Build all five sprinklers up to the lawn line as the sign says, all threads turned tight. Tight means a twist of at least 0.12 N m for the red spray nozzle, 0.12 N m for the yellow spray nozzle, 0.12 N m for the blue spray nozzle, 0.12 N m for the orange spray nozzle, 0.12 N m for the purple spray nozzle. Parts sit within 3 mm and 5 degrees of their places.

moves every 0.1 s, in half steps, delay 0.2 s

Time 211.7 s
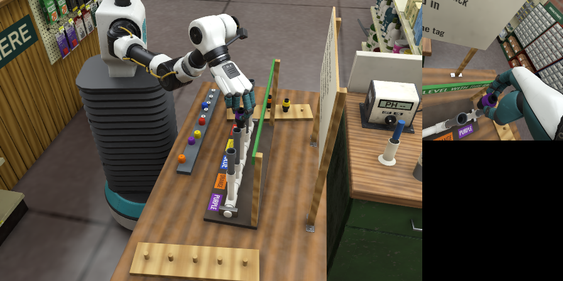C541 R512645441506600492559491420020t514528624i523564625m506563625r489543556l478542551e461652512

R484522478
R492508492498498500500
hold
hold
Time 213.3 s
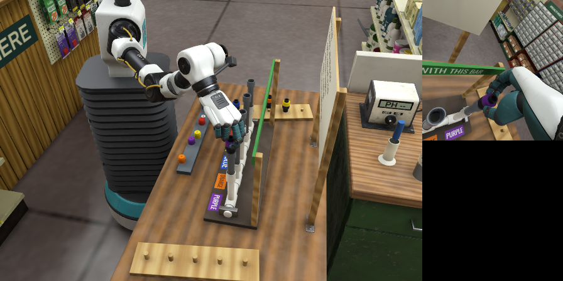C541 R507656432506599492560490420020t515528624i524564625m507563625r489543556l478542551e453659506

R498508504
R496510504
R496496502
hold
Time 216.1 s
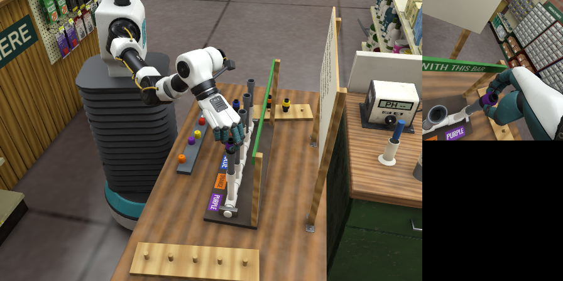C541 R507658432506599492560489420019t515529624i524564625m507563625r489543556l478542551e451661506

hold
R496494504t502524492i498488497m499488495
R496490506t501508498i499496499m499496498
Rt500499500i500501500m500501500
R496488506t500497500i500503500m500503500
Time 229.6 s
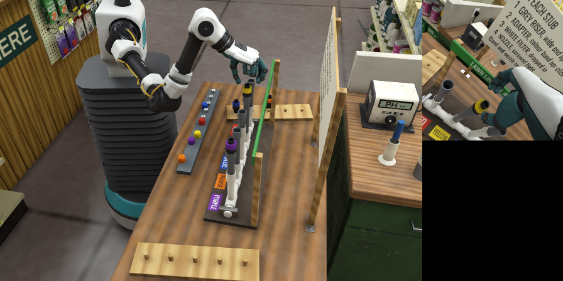C541 R526646498515599498599485492046t514515625i524577626m507577626r490541561l478541555e456670511

R552458527496514474500r500500502l501499503
R559470541496516480500r500500502
R561482559498518490500l500500501
R561490571500520500500
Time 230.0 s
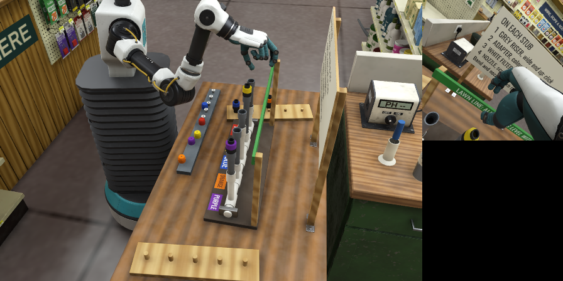C541 R537637503532595494593468484045t514516625i523577626m507577626r490540565l479539559e468670521

R561498581502520508500
R561504589502522512500
R561510595504524516500
R559516599506524520500
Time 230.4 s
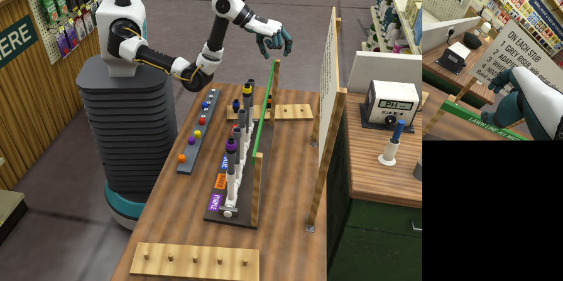C541 R550637518527596491591471470045t514516625i523577626m507577626r490540566l479539559e484668546

R557526601508526520500
R551538599510530520500
R537554592510534518500
R523570582510536514500
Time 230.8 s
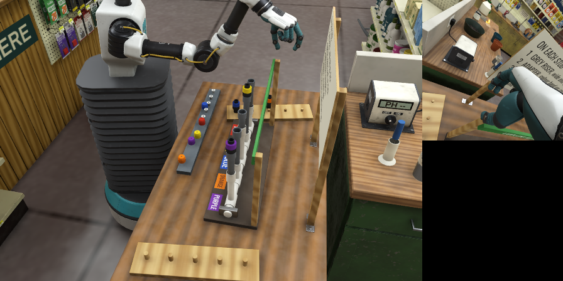C541 R561643539512599493587486452045t515516625i523577626m507577626r490540566l479539559e491662569

R507588568508536510500
R491598552506536508500
R474606538506536506500
R466608526504536504500
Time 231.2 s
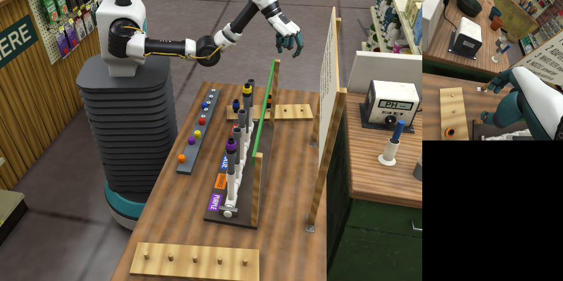C541 R563660553503600497573496432045t515516625i523577626m507577626r490540566l479539559e490669581

R462610518502532502500
R462610516502530502500
R466606512502526500500
R474600510502522500500
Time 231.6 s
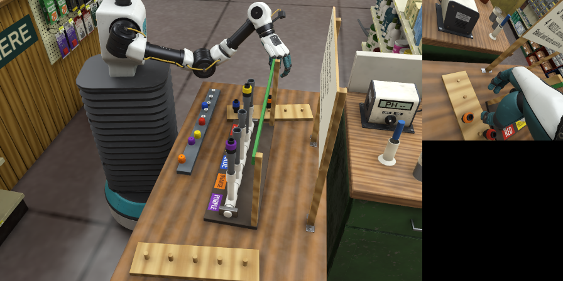C541 R555685557501600500553499415045t515516625i523577626m507577626r490540566l479539559e483687587

R482582508500514502500
R490556506500508502500
R494526504
hold
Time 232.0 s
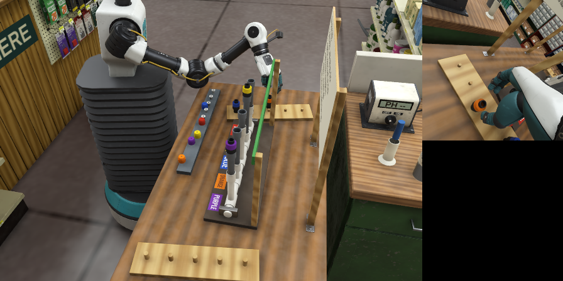C541 R552700558500600500545500411045t515516625i523577626m507577626r490540566l479539559e476698590

R498496502
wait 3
R498514500t500506500i500494500m500494500
R498532498
R496538498t500506500i500494500m500494500
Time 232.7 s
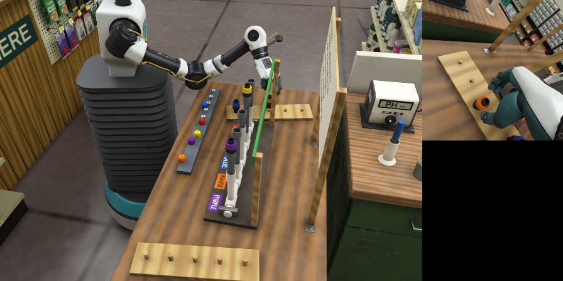C541 R552702558500600500545500411042t515518625i523575626m507575626r490540566l479539559e476699589

R498526500t500506500i500494500m500494500
R498516502t500506500i500494500m500494500
R498508502t500506500i500494500m500494500
Rt500506500i500494500m500494500
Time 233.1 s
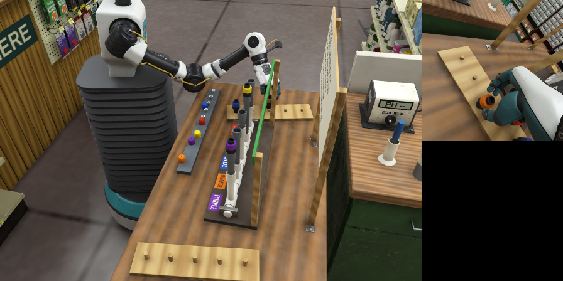C541 R552709558500600500545500411028t515524625i524568626m507568626r490540566l479539559e473702589

R498500502t500503499i500498499m500499499
Rt501509497i499496498m499497498r500500499l500500499
Rt502516495i499494498m499494497r500500497l501500497
Rt502519494i499491497m500492497
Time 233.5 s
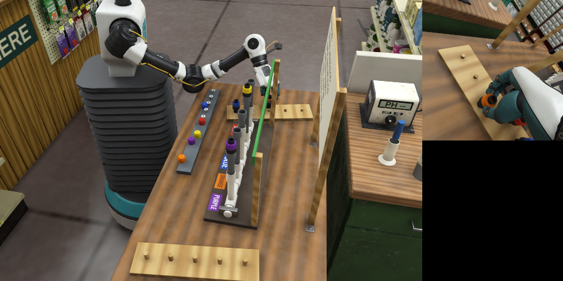C541 R552709558500600500545500411022t515527625i524564626m507565626r490540566l479539559e473703589

Rm500492497r500500497l501501497
Rt502517495r500500497l501501497
Rr500500497
Rr500500497l500500498
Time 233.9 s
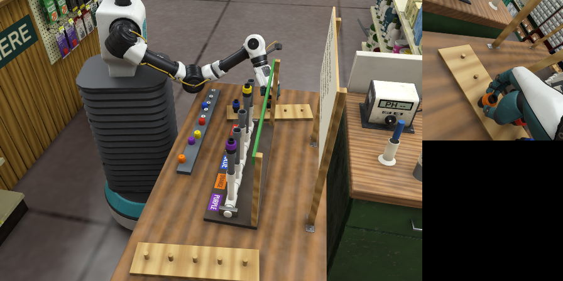C541 R552710558500600500545500411020t515529624i524564625m506564625r490540562l479540555e473703589

R498488502
R498470502r500501497l500501498
R506448498
R518430490
